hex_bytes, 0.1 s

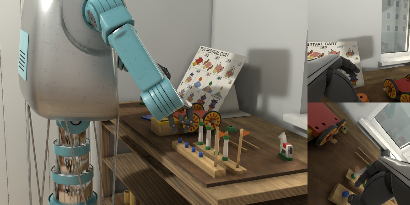R 98 464 1582, 2 100 -8, 98 0 21, 10, tips 15 29 124, 15 65 125, 6 44 74. L 23 384 2020, 52 65 -56, -85 34 -40, 89, tips 15 5 124, 21 -98 125, 4 -99 125. Base. Camera 1307, 0 23 97, 100 -2 0

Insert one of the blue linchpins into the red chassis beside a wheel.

8088018668017F1800E687FA8198027FC7F1806800800800800800800800800800134800800800800800800800800800800800800
